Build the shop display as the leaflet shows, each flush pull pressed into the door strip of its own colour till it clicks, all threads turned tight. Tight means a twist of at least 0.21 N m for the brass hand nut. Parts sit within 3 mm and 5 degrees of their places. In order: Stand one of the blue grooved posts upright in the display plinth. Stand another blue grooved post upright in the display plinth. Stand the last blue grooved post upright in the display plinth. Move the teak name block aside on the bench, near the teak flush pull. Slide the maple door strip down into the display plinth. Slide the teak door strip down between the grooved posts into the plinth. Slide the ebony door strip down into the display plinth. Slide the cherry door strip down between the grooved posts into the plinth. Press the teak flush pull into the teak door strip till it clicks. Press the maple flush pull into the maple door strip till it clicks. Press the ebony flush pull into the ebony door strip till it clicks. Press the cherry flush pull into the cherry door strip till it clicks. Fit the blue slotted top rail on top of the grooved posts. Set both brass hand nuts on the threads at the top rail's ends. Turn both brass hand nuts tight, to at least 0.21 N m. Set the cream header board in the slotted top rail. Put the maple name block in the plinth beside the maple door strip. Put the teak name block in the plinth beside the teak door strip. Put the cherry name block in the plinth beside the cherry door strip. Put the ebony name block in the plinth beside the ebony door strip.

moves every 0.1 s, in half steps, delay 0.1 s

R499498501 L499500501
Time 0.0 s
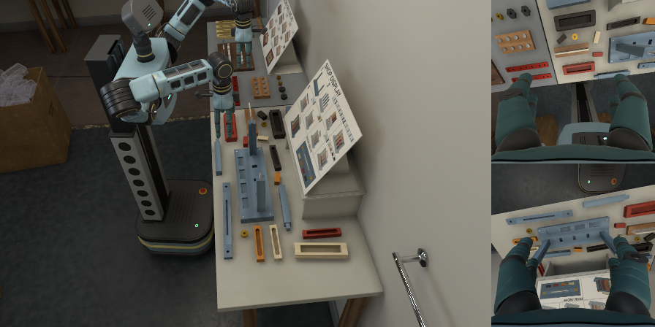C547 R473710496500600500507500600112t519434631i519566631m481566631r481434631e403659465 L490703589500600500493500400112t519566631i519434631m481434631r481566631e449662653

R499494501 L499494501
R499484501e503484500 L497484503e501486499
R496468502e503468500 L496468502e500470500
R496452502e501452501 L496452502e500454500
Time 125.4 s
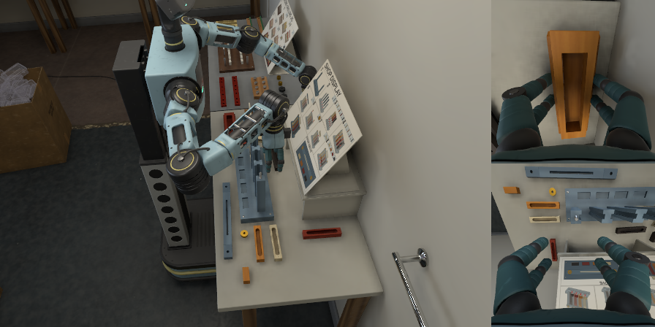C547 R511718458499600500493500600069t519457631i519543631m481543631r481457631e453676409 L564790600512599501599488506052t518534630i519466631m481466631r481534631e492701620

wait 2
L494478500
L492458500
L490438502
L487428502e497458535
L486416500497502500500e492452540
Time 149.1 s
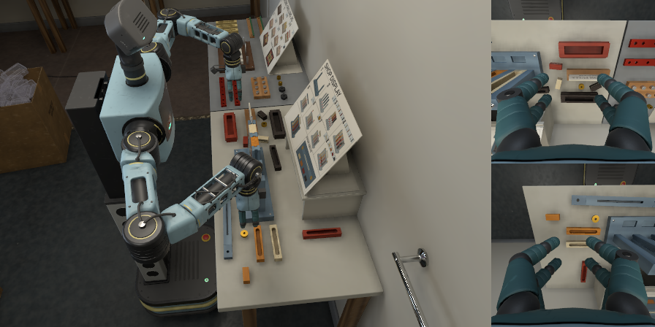C547 R489735415500600500492500600037t519474631i519526631m481527631r481473631e433678363 L477735574500600500492500600069t518542631i519457631m481458631r481543631e413677616

hold
hold
hold
L496498499
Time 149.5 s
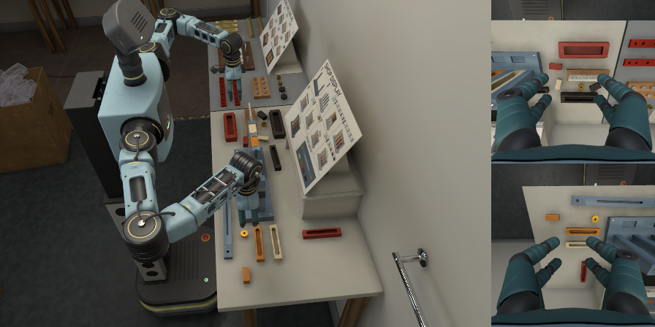C547 R490735415499600500492500600037t519474631i519526631m481527631r481473631e434678363 L478735574500600500492500600069t518542631i519457631m481458631r481543631e414677616

hold
hold
hold
hold
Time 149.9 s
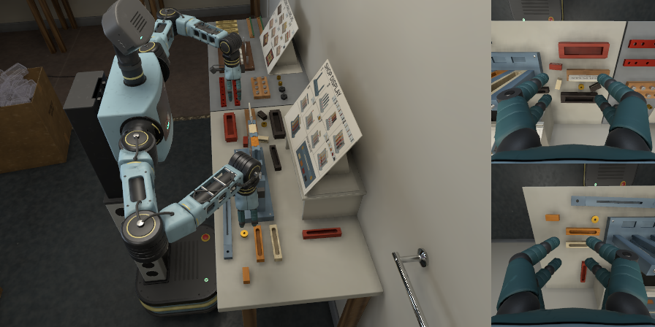C547 R490735415499600500492500600037t519474631i519526631m481527631r481473631e434678363 L477735574500600500492500600069t518542631i519457631m481458631r481543631e414677616

L511510500499488501500t500504500i500497500m500496500r500503500
L525524499500472503500
L545542499500452506500i500497500
L564556500500436506500
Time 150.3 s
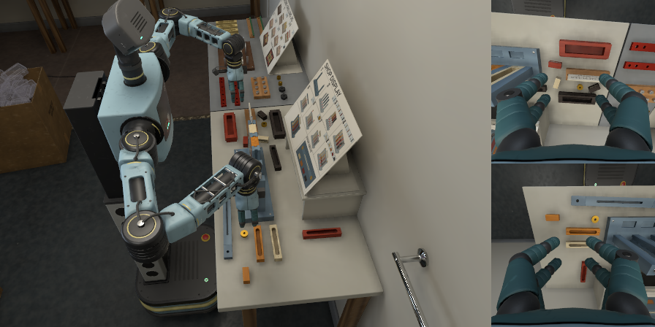C547 R490735415499600500492500600037t519474631i519526631m481527631r481473631e434678363 L481739574498600499479500598074t518546631i519455631m481454631r481545631e418676615

L583570500500418506500
L598580502502406504500
L606588502503396503500e607510461
L610590503504394501500e604520450
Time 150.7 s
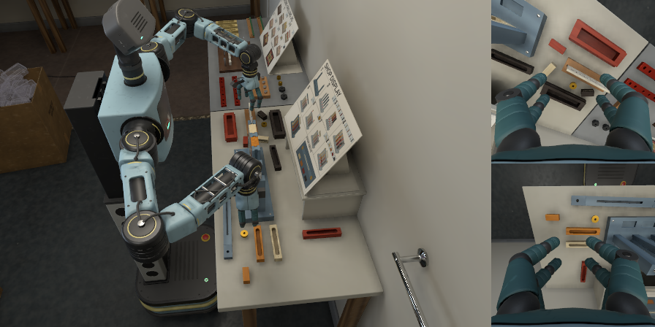C547 R490735415499600500492500600037t519474631i519526631m481527631r481473631e434678363 L497752574494600498433497574076t518546631i519454631m481454631r481546631e435677611

L609588505506396497500e598524444
L602584506506400494500
L591572507505412491500
L577560507507424490500
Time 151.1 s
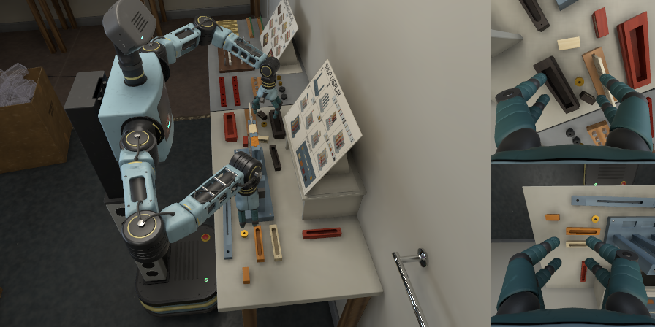C547 R490735415499600500492500600037t519474631i519526631m481527631r481473631e434678363 L517768575496600498402496518076t518546631i519454631m481454631r481546631e451682601

L558546506505442491500
L543534505504458493500
L524518504503474494500
L511508503
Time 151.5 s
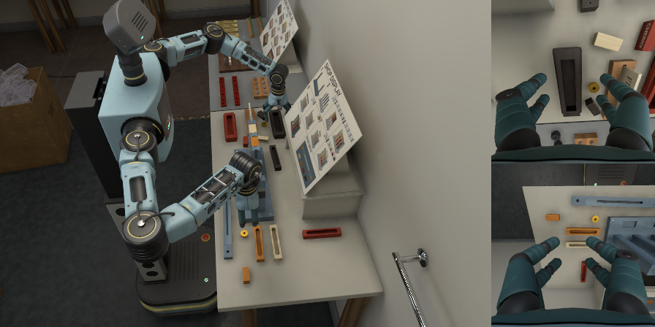C547 R490735415499600500492500600037t519474631i519526631m481527631r481473631e434678363 L524774576498600500400498494076t518546631i519454631m481454631r481546631e458687595

hold
L499498501500500497500
hold
hold
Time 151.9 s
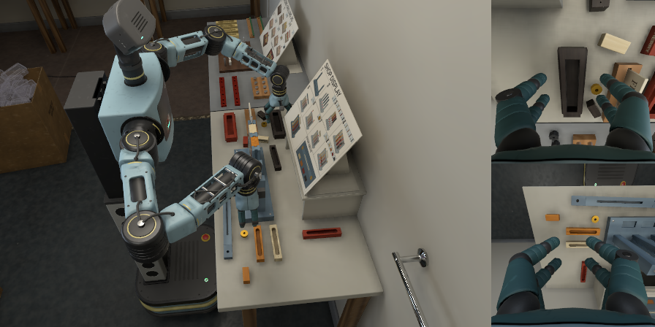C547 R490735415499600500492500600037t519474631i519526631m481527631r481473631e434678363 L525774576500600500400500493076t518546631i519454631m481454631r481546631e457687595

hold
hold
hold
L499500501
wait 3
L499512501
L499526501
L499546501
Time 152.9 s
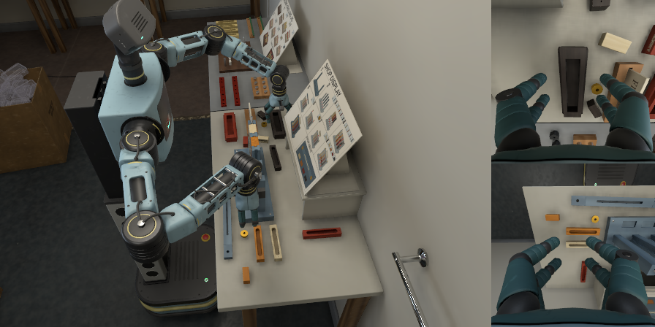C547 R490735415499600500492500600037t519474631i519526631m481527631r481473631e434678363 L525775577500600500400500493076t518546631i519454631m481454631r481546631e458688594

L497556500
L497560500e515528476
L497556500
L497544500
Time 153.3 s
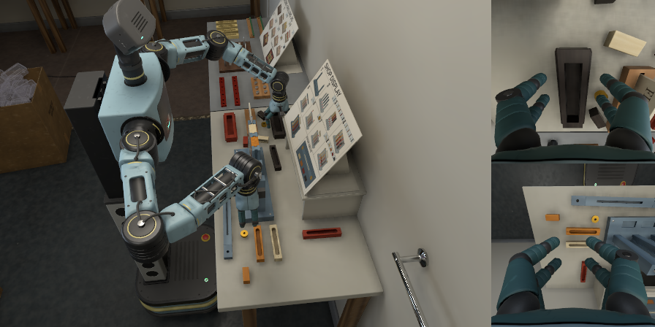C547 R490735415499600500492500600037t519474631i519526631m481527631r481473631e434678363 L525785577499600500400499493076t518546631i519454631m481454631r481546631e460693590

L499530501
L497516500
hold
hold
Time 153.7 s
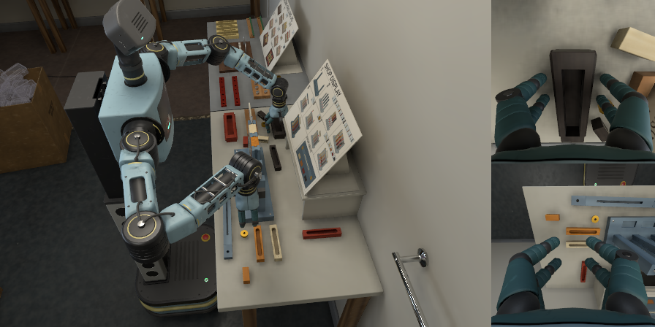C547 R490735415499600500492500600037t519474631i519526631m481527631r481473631e434678363 L525790577500600500400500493076t518546631i519454631m481454631r481546631e460695589

L499500501t500495500i500506500m500506500r500494500
Lt500489500i500512500m500512500r500488500
Lt500489500r500488500
Lt500493500i500506500m500506500r500494500
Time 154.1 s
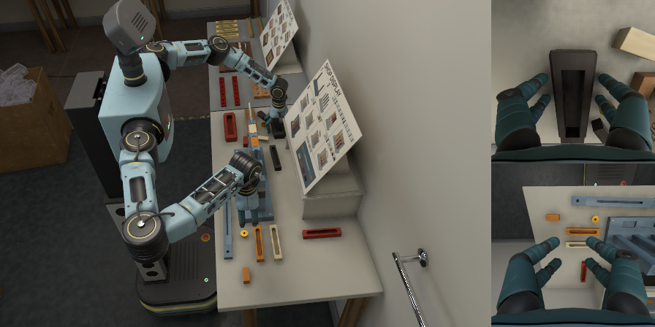C547 R490735415499600500492500600037t519474631i519526631m481527631r481473631e434678363 L525790577500600500400500493062t518539632i519461631m481460631r481539631e461695589

Lt500493499i500511499m500511499r500489499
Lt500484496i500526494m500525494r500474494
Lt500475493i500539487m500539487r500461487
Lt500475492i500540485m500539485r500460485
Lt500476493
Lm500539486
Lr500462486
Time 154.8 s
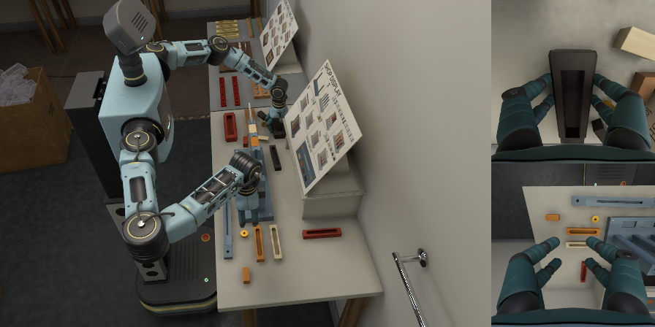C547 R490735415499600500492500600037t519474631i519526631m481527631r481473631e434678363 L525790577500600500400500493051t518533630i519466631m481466631r481533631e461695589

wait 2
L497478500
L497454500
L497432500
L496420499501502501500
L491404495504514501500
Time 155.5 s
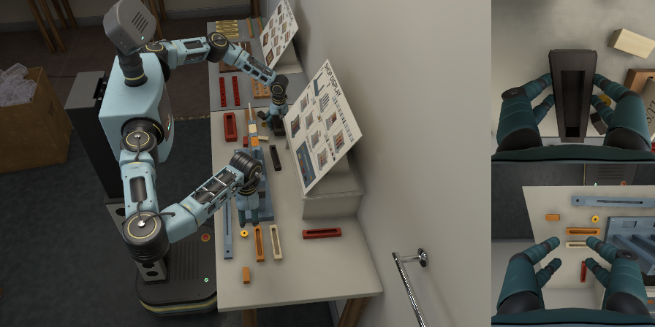C547 R490735415499600500492500600037t519474631i519526631m481527631r481473631e434678363 L525783577500600500400500493051t518533630i519466631m481466631r481533631e459690593

L486390486511530503500e489440523
L474376475521556507500e492428517
L462370464530578509500
L455370454538592512500
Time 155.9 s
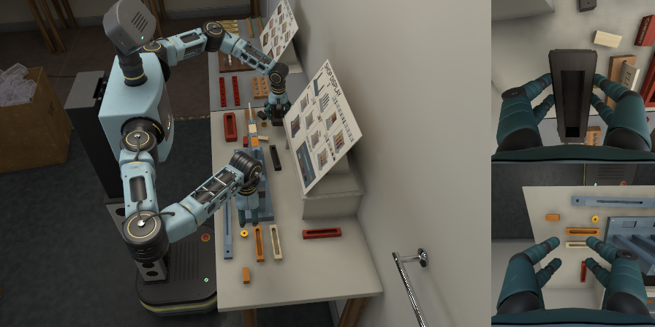C547 R490735415499600500492500600037t519474631i519526631m481527631r481473631e434677363 L522764574500600508401499514051t518533630i519466631m481466631r481533631e456679597

L452376449544600515500
L455382446548602516500e515438478
L458390443553602517500e521434467
L465398441554600519500
